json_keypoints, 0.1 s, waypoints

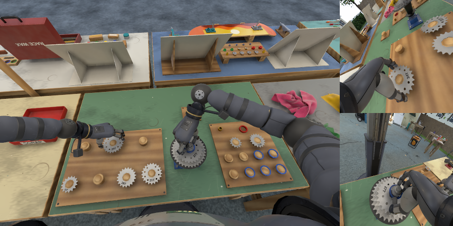R 350 -101 142, -21 -14 -97, -65 76 3, 24, tips 16 20 107, 16 73 108, 6 45 63, -10 43 56, -22 42 51. L 450 246 38, 1 -2 -100, -36 93 -2, 88, tips 15 5 124, 24 -98 125, 6 -98 126, -10 -40 66, -22 -39 59. Base. Head -5 55. Camera 122 -6 720, 57 -5 -82, -8 -100 0
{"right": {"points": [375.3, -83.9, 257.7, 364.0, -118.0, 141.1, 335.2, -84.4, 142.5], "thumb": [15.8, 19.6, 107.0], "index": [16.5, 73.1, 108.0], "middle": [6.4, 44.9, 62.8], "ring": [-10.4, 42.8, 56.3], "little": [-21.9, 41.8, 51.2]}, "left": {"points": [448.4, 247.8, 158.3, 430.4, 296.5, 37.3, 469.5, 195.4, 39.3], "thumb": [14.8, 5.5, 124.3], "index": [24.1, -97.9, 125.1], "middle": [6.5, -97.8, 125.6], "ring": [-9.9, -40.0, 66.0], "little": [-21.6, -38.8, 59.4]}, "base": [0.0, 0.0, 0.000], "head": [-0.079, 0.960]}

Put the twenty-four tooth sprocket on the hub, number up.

{"right": {"points": [376.1, -84.0, 258.6, 359.7, -112.1, 142.1, 340.8, -90.2, 143.1], "thumb": [15.8, 23.6, 106.0], "index": [17.5, 69.1, 107.0], "middle": [6.4, 44.8, 64.0], "ring": [-10.2, 42.7, 56.5], "little": [-21.4, 41.5, 51.8]}, "left": {"points": [449.6, 248.9, 157.2, 431.3, 294.4, 36.0, 468.8, 197.6, 38.4], "thumb": [14.9, 4.6, 124.5], "index": [24.1, -91.9, 125.0], "middle": [6.5, -94.9, 124.6], "ring": [-9.9, -40.4, 66.0], "little": [-21.4, -38.8, 59.4]}, "head": [-0.067, 0.954]}
